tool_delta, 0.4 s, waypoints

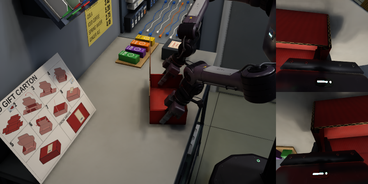R 104 853 1227, -53 85 0, -3 -2 -100, 15. L 98 867 969, -51 86 2, -4 0 -100, 9. Base. Camera 891, 0 60 80, 100 1 0

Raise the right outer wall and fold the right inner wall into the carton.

R502498503502500499485 L502502503500498500491 B500500500
